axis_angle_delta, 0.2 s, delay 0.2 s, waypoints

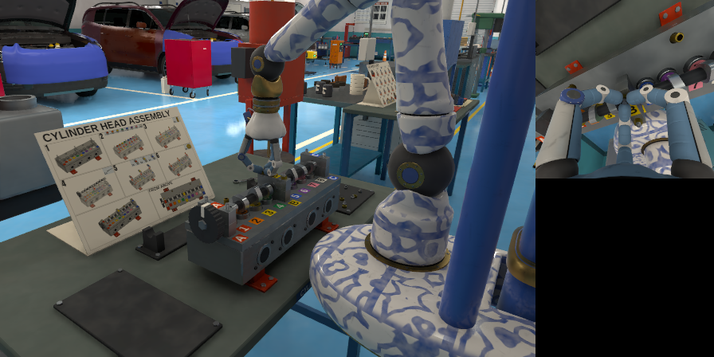R 405 -5 178, 0 0 -100, -83 -56 0, 8, tips 0 -12 132, 10 6 131, -10 6 132. Base. Camera -86 712 507, 52 -77 -37, -82 -57 2

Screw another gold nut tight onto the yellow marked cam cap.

position: 0.0 0.0 0.0; rotation: 0.00 -0.01 -1.00 10.1; gripper: 1.0; thumb: 0.0 -0.2 0.0; index: 0.1 0.0 0.0; middle: -0.1 0.1 0.0
base: 0.0 0.0 0.0
